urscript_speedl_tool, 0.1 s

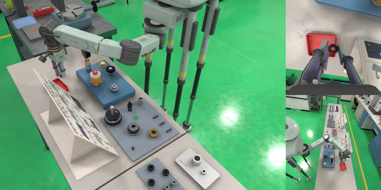R -392 797 970, 1 100 0, 74 0 -68, 23. Base. Camera 908, 2 70 72, 100 -2 0

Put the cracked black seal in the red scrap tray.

speedl(in_tool([-0.083, -0.109, 0.133, 0.01, 0.00, 0.74]), a=5)
rq_move(222)
set_base([0.000, 0.000, 0.00])
